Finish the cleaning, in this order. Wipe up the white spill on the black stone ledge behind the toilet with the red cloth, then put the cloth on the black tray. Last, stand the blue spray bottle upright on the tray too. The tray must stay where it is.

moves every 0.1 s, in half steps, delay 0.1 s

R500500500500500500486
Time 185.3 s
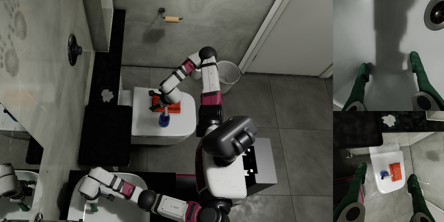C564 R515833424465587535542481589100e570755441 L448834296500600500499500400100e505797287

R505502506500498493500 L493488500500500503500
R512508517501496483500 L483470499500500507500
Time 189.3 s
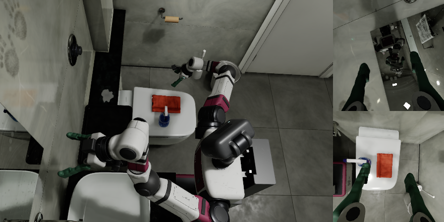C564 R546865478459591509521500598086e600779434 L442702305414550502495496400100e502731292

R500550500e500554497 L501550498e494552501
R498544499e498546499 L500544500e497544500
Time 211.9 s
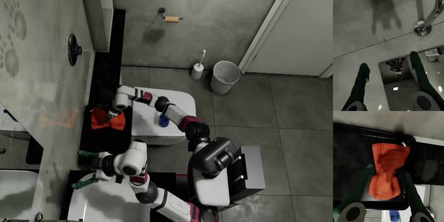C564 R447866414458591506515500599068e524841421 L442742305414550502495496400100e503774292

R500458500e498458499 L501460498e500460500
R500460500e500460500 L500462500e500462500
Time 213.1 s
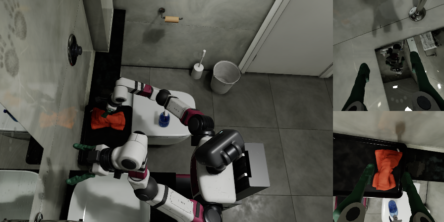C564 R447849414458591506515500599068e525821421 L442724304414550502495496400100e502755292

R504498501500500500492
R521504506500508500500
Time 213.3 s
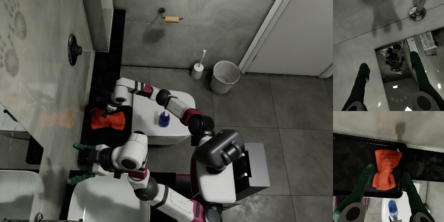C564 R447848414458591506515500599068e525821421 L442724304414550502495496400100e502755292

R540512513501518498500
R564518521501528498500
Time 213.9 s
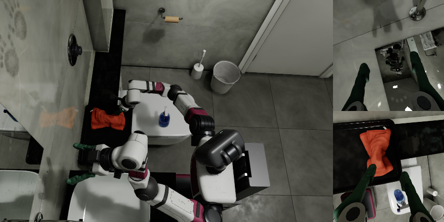C564 R469855421465592520545498589060e540822429 L442724305414550502495496400100e502755292

R601530529505544494500
R601534529506546495500
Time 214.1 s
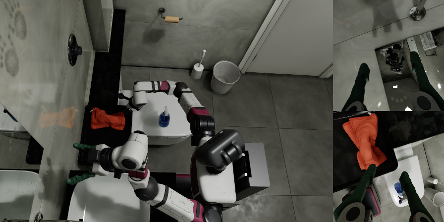C564 R480858424471592527558495581060e547820433 L442724305414550502495496400100e502755292

R600538531505546496500
R597542529504546498500
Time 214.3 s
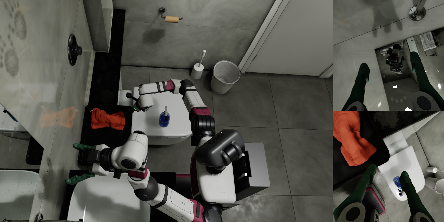C564 R491862428477591534572492569060e555818436 L442724304414550502495496400100e502755292

R595546527506546499500
R593550526506544502500
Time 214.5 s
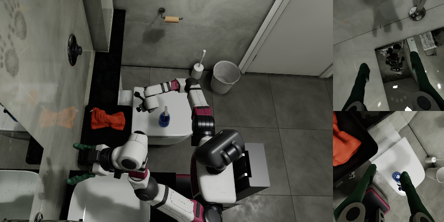C564 R502867431483591539583491556060e562815437 L442724304414550502495496400100e502755292

R590554524505544504500
R589556522502546507500
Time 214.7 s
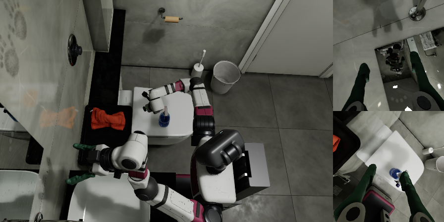C564 R512873434489590543591492541060e568814438 L442724304414550502495496400100e502755292

R587558521501546511500
R581556519501544511500
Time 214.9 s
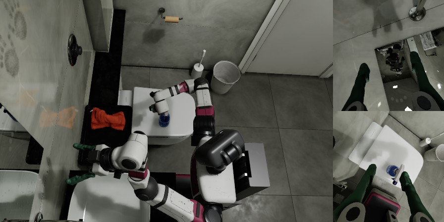C564 R522879436493589545597495524060e575814438 L442724304414550502495496400100e502755292

R572550518501538508500
R556538513499528504500
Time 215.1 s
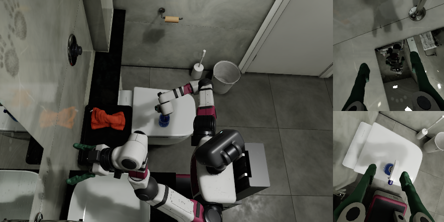C564 R530886438497588547600499508060e581815437 L442724304414550502495496400100e502755292

R537524508500520500500
R518512503
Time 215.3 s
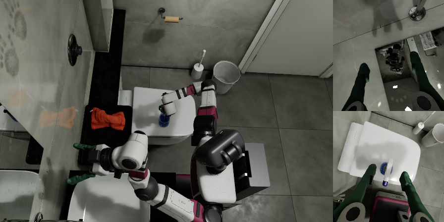C564 R536889440500588547600500499060e585815436 L442724304413550502495496400100e502755292

hold
R500500500500500500500
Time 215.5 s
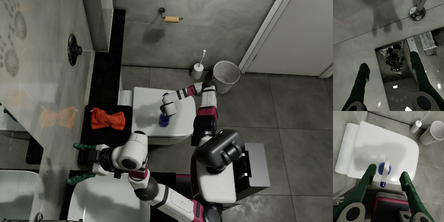C564 R537890440502588547600500496060e587816435 L442724304414550502495496400100e502755292

hold
R502502501500500500494
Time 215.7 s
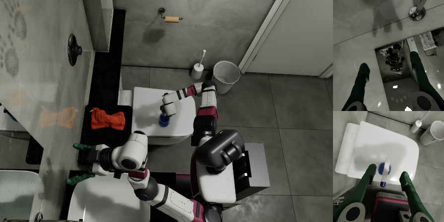C564 R537891440502588547600500496060e587816435 L442724304414550502495496400100e502755292

R500518503500496500500
R498538506500494500500
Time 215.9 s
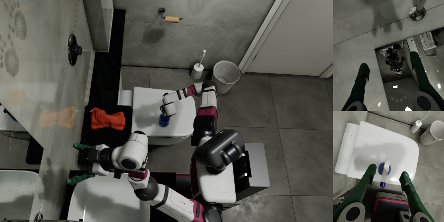C564 R537891440502588547600500497060e587816435 L442724304413550502495496400100e502755292

R497546508500494500500
R497548508500494500500
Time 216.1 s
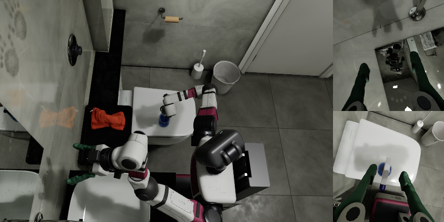C564 R537896441501588547600500499054e588820433 L442724304414550502495496400100e502755292

R497546508
R498540509
